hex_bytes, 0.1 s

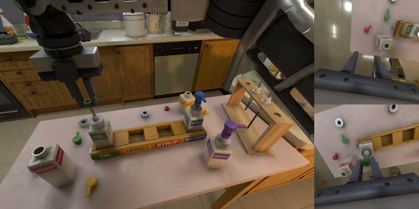R -176 205 260, 0 100 0, 98 0 21, 21. L -354 170 136, 0 100 0, 99 0 15, 44. Base. Camera 424, 0 64 77, 100 0 0

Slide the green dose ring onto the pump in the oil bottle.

80C7FE850800800800DA78008008008008008009A2800800800
